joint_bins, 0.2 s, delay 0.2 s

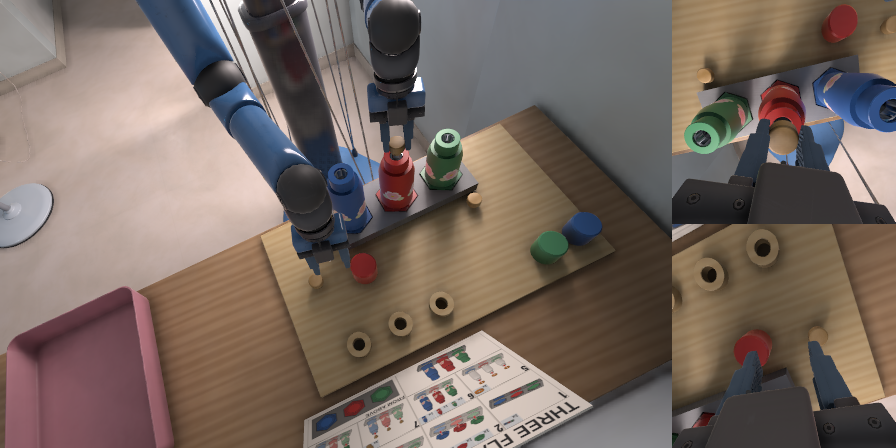R joints -10 14 86 -4 -89 23, 558 -150 159, 19 -4 -98, -23 -97 0, 52. L joints -23 2 119 0 -112 -1, 430 68 259, 16 -6 -99, -40 -92 0, 31. Torso joints 841. Base. Camera 824 -145 829, -45 5 -89, 40 90 -15

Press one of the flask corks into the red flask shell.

138 118 118 136 162 101 140 128 128 127 128 128 128 49 128 128 128 128
